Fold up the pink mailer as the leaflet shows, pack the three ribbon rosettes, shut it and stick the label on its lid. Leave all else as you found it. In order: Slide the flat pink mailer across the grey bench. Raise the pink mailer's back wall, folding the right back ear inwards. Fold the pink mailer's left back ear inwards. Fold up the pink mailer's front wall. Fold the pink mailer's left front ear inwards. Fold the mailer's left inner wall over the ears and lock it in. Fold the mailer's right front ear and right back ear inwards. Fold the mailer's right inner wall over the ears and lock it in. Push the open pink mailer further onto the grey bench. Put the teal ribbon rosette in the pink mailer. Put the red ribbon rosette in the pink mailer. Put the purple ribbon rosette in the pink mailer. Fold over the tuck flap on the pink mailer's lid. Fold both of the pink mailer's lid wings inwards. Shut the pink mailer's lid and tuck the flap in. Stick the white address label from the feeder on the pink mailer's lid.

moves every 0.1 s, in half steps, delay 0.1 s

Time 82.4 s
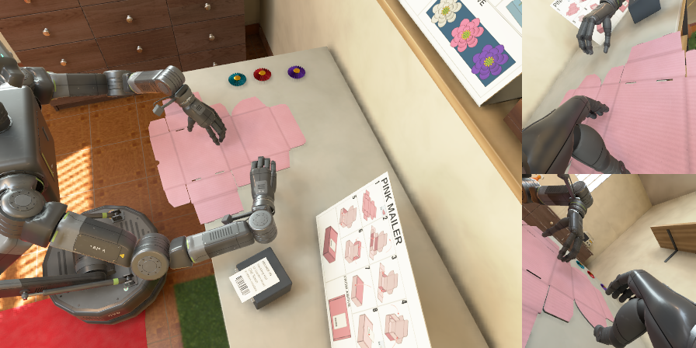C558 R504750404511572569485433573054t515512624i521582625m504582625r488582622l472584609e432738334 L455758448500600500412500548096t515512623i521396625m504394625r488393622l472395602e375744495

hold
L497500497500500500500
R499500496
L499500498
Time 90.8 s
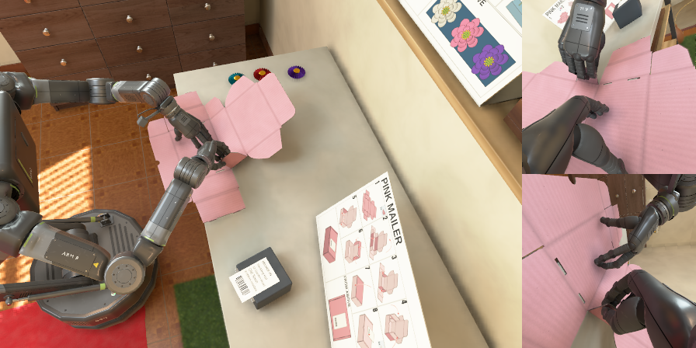C558 R472754419562574525462500593000t516543622i520555624m505556624r487556622l472556609e417738321 L443765444504600498413504549096t514515621i521396625m504393625r488393622l472395602e360748490

R481518490515500465500
R482520491516500463500
R482520491516500463500 Lt502501500
R484518493511502475500 Lm499495500
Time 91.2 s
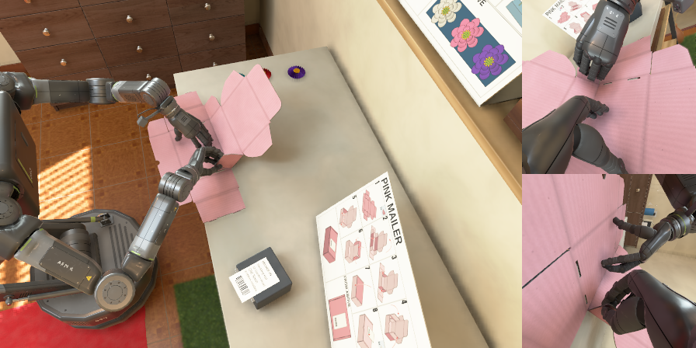C558 R468757417580551532462500593000t516543622i520555624m505556624r487556622l472556609e408747310 L443765444504600498413504549096t515515621i521396625m504393625r488393622l472395602e360748490

R486514496497504500500
R487510500489510522500t504526486i499483492m500492496r501496499l500499500
R488512505485514533500 L499526498
R491514505484516534500 Lm499496501
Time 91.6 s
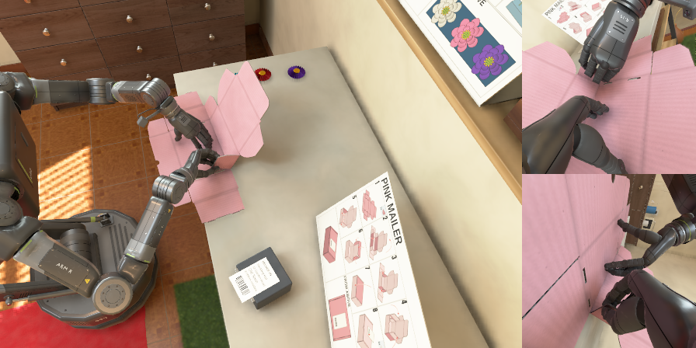C558 R466759417577558526468501595000t514542622i516554624m505555624r488555622l472556609e409748312 L443765443504600498413504550096t515516621i521396625m504393625r488393622l472395602e360748490

R492514506484518534500t507527486i503482492 Lm499497501
R495516507484518534500
R496518508485520535500
R498518507488520536500t509528486i497486494m500493498l499499500
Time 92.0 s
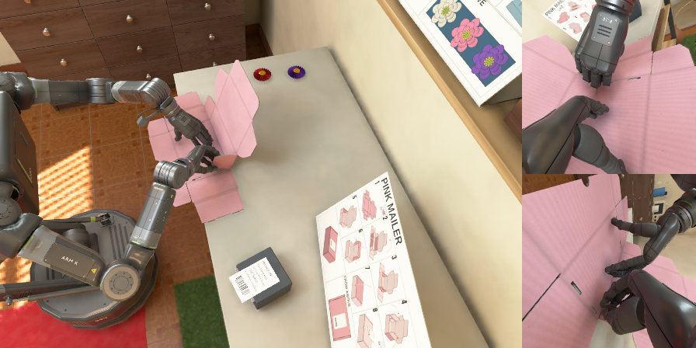C558 R464760419565575511478505597000t511543622i524549622m505555624r488556622l472556609e413746321 L442765443504600498413504550096t515516621i521396625m504392625r488393622l472395602e360748490

R501520507490522535500t511527486i496493497m500492497r500496498 Lm499498501
R504524507490522535500
R504530507488522536500t513526486i498491495m500491496l501497499
R504536505488520533500i499488494 Lm499499501
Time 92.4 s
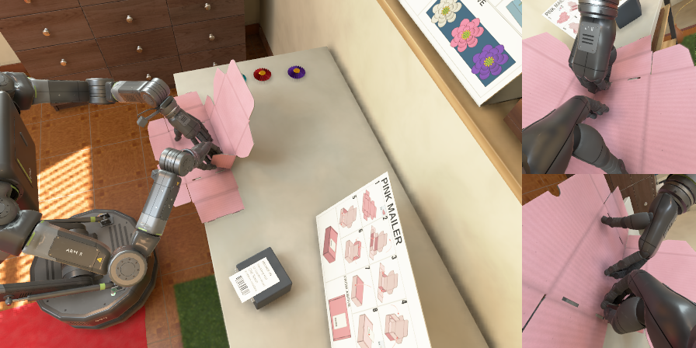C558 R463763420548588498490508599000t511544621i521551624m504556624r487556621l471555609e417744329 L442765443504600499413504550096t515516621i521396625m504392625r488393622l472395602e360748490

R502544499491514523500 Lt501500500m499500501
R499544496494510515500
R500542490t507525487m501494498l501499500
R500542490495502507500r500499500 Lm499501502
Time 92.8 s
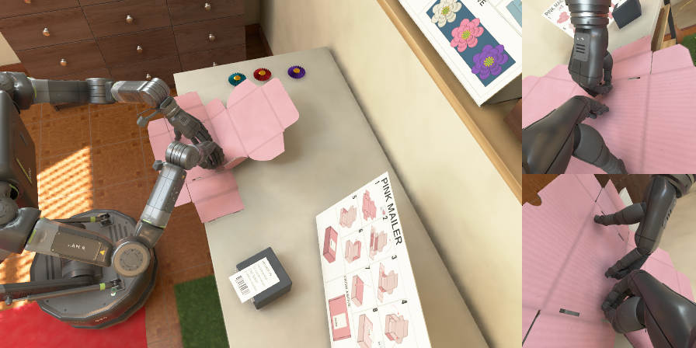C558 R462764421539592493496509599000t511545621i519548622m504552623r488552620l472553608e417743333 L442765443504600499413504550096t515516621i521396625m504392625r488393622l472395602e360748490

hold
Ri500490496m501493496r500499500 Lm499502502
hold
Rm500492496r500499500
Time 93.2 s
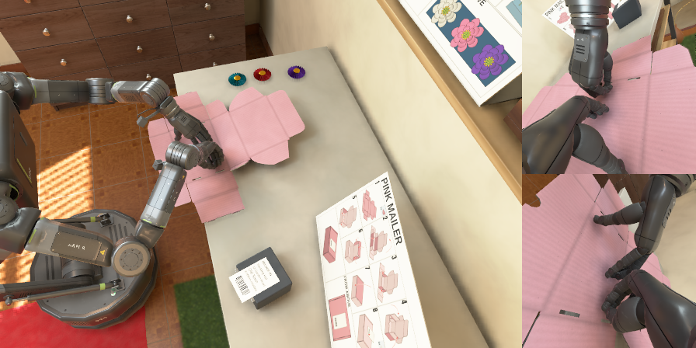C558 R462765421539592493496509599000t510546621i518547621m505554624r488551620l473553609e417743333 L442765443504600498413504550096t515516621i521396625m504392625r488393622l472395602e360748490

Rt509524487i502492497m500492497 Lm500503501
R504506499500500500500t508516492i503496499m500495498 L504504499500500500500
Rt506508496i503500501m500497499r500501501 Lt502500500
Rt504499500i502504502m500499500 Lm500503501
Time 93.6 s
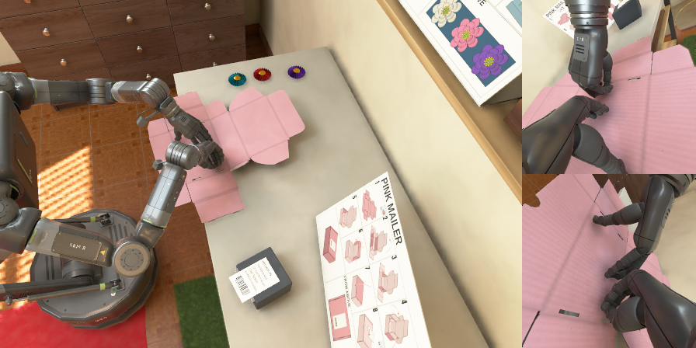C558 R462764422539592493496509600000t511547620i521548622m504554625r488550620l473553609e417743333 L443765443505600498413506550096t515517620i521396625m504394626r488393622l472395602e360749490

Rt503493502i501508504m500501501r500502501l500501500 Lm500501500
Lt500498501
Rt502496501
R501520494497500503500 L499512498501500504500m500501500
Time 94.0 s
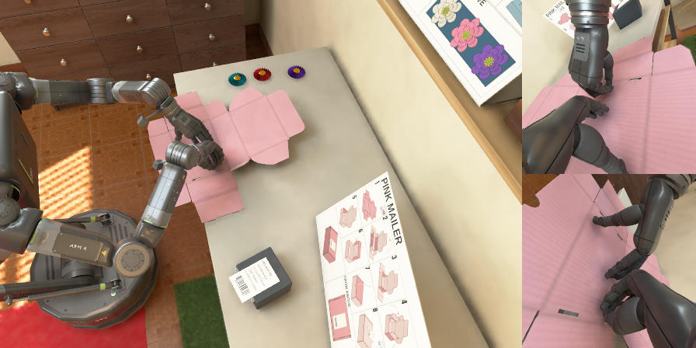C558 R462764421539592493496509600000t511541622i521548623m504555626r488552621l473554609e417743333 L443765443505600498413505550096t516517620i521396625m504394626r488393622l472395602e360749490

R501540492494500505500l500501500 L497524500505498509500t499499500
R500552490492502506500t502500500m500499499 L494532499505498512500m500501500
R500554487
Rl500501500
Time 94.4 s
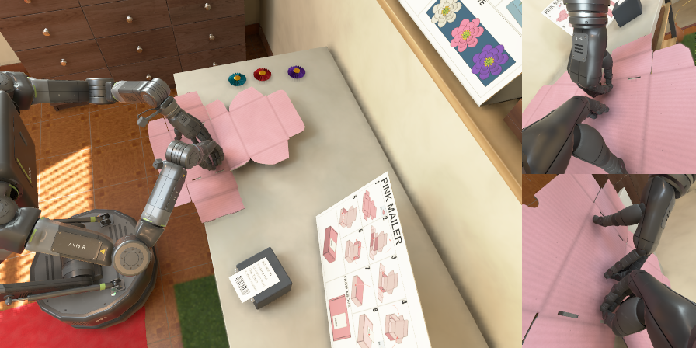C558 R462764422539592493497509599000t511538622i520545622m504554625r488552621l473555609e417743334 L442765444503600499413503549096t515515620i521395625m504390623r488393622l472395602e360748489

Lm500506502
Ri502511504 Li500499500m500506503
Rl500501500 Lm500507503
Lm500507504
Li501499500m500508504
Rt502501500l500501500 L500530500
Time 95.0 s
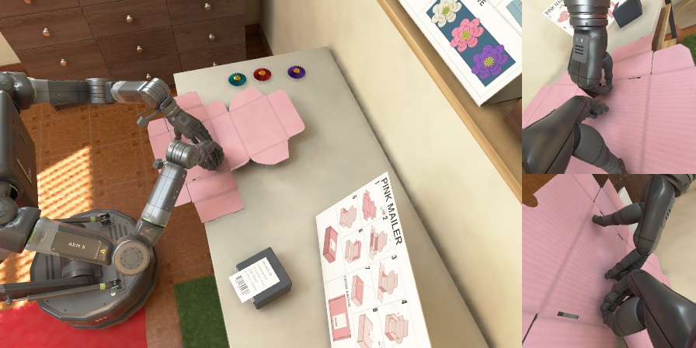C558 R462765422539592493497509600000t511538622i521545621m504554625r488552621l473556609e417743334 L442765443504600498413504549096t515516620i521394624m504391625r488393622l472395602e360748489

Lm500508503
Lm500508503
Rl500501500 Li499500500m501509503
hold
hold
Rl500501500
Lm500510503
hold
Rl500501500
hold
Lm501511503
Rl499501500
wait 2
Lm501512503
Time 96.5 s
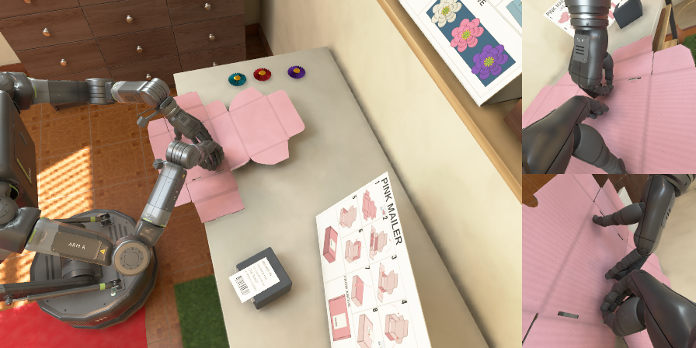C558 R462764422538592493497509600000t511539622i521546621m504554625r488552621l472560609e417743334 L443765443504600498413505549096t515517620i521395624m504393625r488393622l472395602e360749489

hold
hold
hold
hold
Lm500513503
hold
Lm500513502
hold
hold
Lm501513503
Lm501514503
hold
hold
hold
hold
hold
Lm501515503
hold
hold
hold
hold
hold
Lm501516503
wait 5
R499524493495500504500t502500500l500501500
R499500498500498503500t502498500i502512505m500502500r500502500 Lm500516503
R503484503513494503500t502490501i503518505m500509501r500509500l500506501 Lm500516503
R509470505527488504500t502481501i502521504m500516500r500519501l499513501
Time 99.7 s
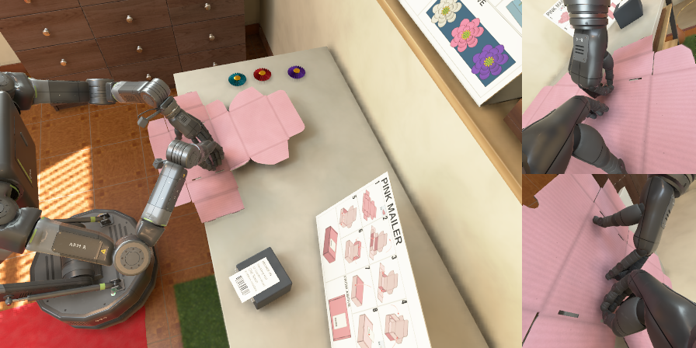C558 R462764422537592492496510599000t512538622i521548622m504554625r488553621l472561609e418743334 L443765443504600498413505549096t515517620i521395624m504395625r488393622l472395602e360749489

R518470493532486507500t501478501i500524501m500520500r500522500l500516500 Lt499499501m501514503
R523478478533486509500t501484501m500516500l500514500
R529490466532486507500r500509500l501508499 Lm501514503
R532496463534486506500r500504500
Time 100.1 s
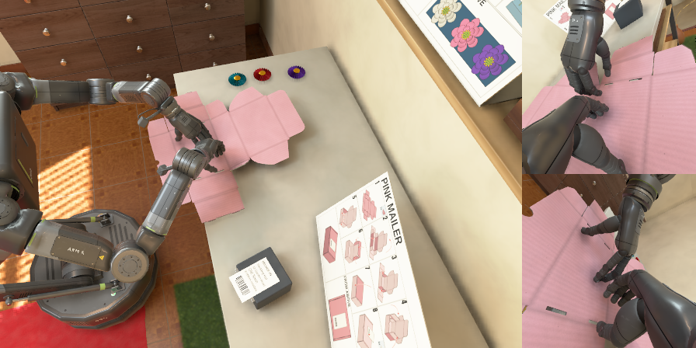C558 R465758421533593517487487598047t514515624i522578626m504576625r488576621l472579610e415745328 L443765443504600498413505549096t515517620i521395624m504395625r488393622l472395602e360749489

R532500463534486506500i499500500 Lm500513503
R533504465533486509500t501501500l500501500
R537504470533484509500
R539504475532486507500i499499499
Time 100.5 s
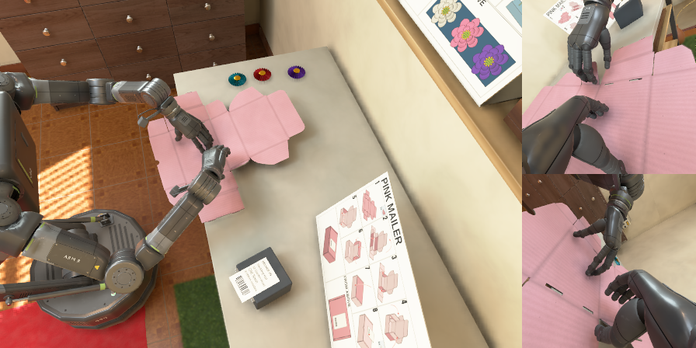C558 R471756415525588541478464591050t514514624i522579626m504578625r487579622l473581609e413748325 L443765443504600498413505549096t514517620i521395624m504395626r488393622l472395602e360749490

R541506487528488506500 Lt500499500
R540508498522490505500 Lm500512503
R538506508513494503500
R534504513503498500500t500503500i500498500m500497500r500497500l500496500
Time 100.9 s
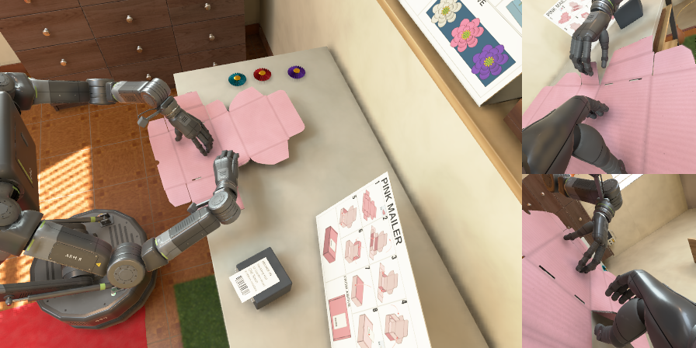C558 R478756414518580557473448581049t515514624i521578625m504578625r487579622l473581609e414748330 L443765443504600498413505549096t514517620i521395624m504395626r488393622l472395602e360749490

R518498519487498497500t500505500i500495500m500495500r500495500l500494500
R502492522473496496500t500507500i500493500r500495500l500494500 Lm500512502
R489488522465496495500t500504500i500496500m500495500r500495500l500494500 Lm500511502
R486492517462496495500t500506500i500496500m500495500r500495500l500494500
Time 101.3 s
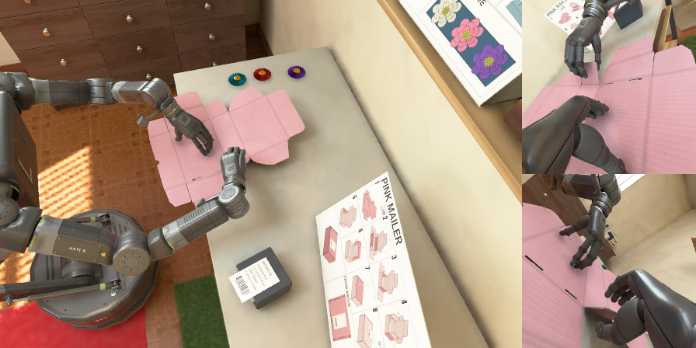C558 R482755418518585550470456585038t515520624i521573625m504574625r488574622l473575609e419740337 L443765443505600498413505549096t515516620i521395624m504395626r488393622l472395602e360749490

R483494517462496495500t500508500i500496500m500495500r500495500l500495500
R483496517461496493500t500505500i500494500m500495500r500495500l500495500
R483498517461498491500t500503500m500495500r500495500l500495500
R483502514463496489500t500497500i500494500m500495500r500495500l500495500 Lm500510502
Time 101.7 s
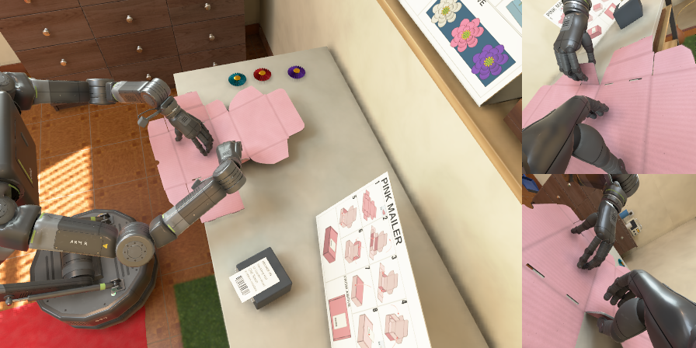C558 R479754420520593530467478592027t515526624i521568625m504568625r488569622l473569609e422735339 L443765443504600498413505549096t515516620i521395624m504395625r488393622l472395602e360749490

R491504505472496492500m500495500r500495500l500495500
R499504496482494494500i500496500m500495500r500495500l500495500
R504504492492496496500i500496500m500496500r500496500l500497500
Rt501506500i500499500m500500499r500497500
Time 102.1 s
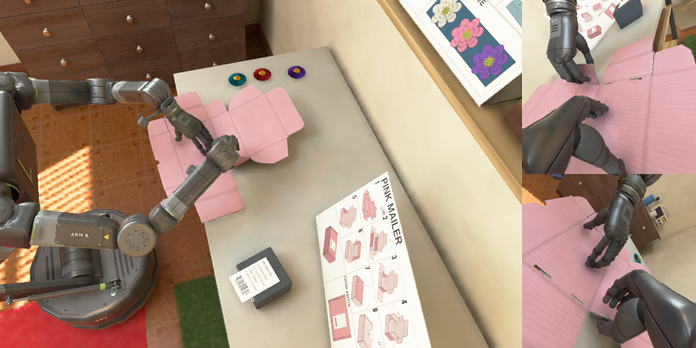C558 R477754421525596511464499593024t514523624i521562625m504562625r488562622l473563609e424730343 L443765443504600498413505549096t515516620i521395624m504394625r488393622l472395602e360749490

Rt502517497i500494498m500498499
Rt502523494i500491497m500496498r500496500l500497500 Lm500510503
Rt503527490i500487495m501493498
Rt503522489i500489495m501494497
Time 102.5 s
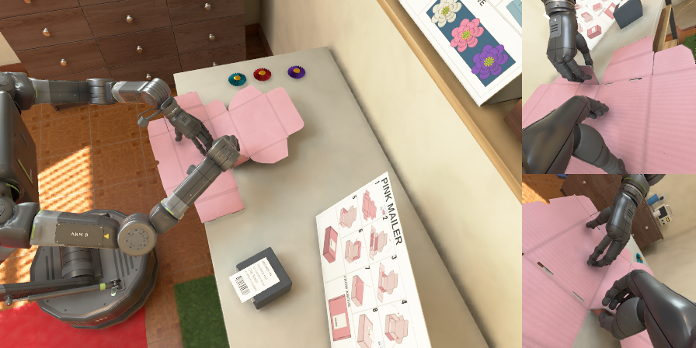C558 R477754421526596510463501593005t516536622i521556623m504559624r488559622l473561609e424729343 L443765443504600498413505549096t515516620i521395624m504395625r488393622l472395602e360749490

Rt502520491i499486495m500493498r500498500l500498500 Lm500509503
Ri499485494m500493498r500497500l500496500
Rt502519491i499484494m500492498r500496500l500496500
R500504497t502522490i498483493m501491497r500495500l500495500
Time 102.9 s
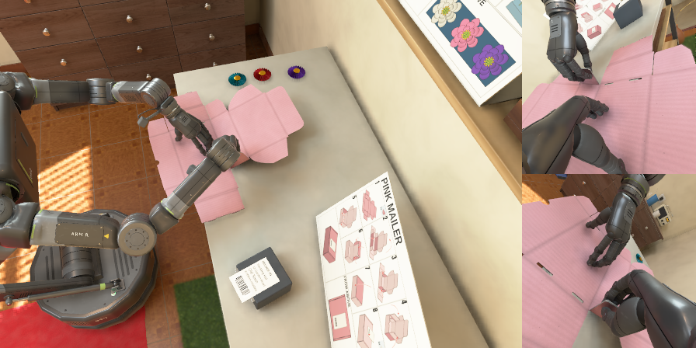C558 R477754421526596510463500593000t516542621i521554624m504555624r487556622l473557609e424729343 L443765443504600498413505549096t515516620i521395624m504394625r488393622l472395602e360749490

Rt502523489r501495498
Rt502524489i498483493m500491497r501494497l500497500
Rt504525488r501494497
Rr500496498
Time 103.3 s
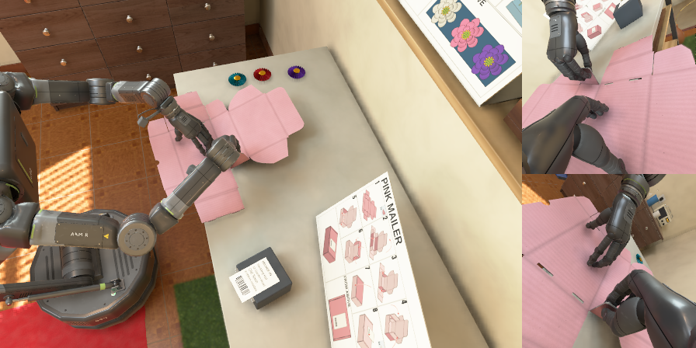C558 R477754421526596510463500593000t515541622i519553624m504553624r488553622l472553609e424729343 L443765443504600498413505549096t515516620i521395624m504394625r488393622l472395602e360749490

Rt503527486r500497499
Rl500498499
hold
R497506497501500494500
R492508494504500486500e494516477
